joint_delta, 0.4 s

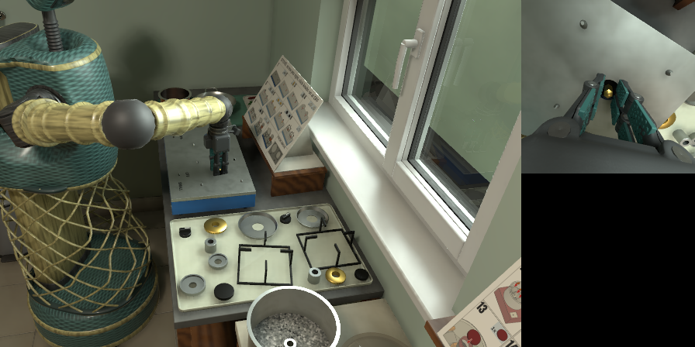R joints 113 27 66 119 -77 -69 -130, 586 24 105, 0 1 -100, 59 -81 -1, 22. Torso joints 554. Base. Camera 982 -1243 1006, -16 81 -57, 97 23 5

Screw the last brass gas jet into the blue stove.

R500501499501499501497485
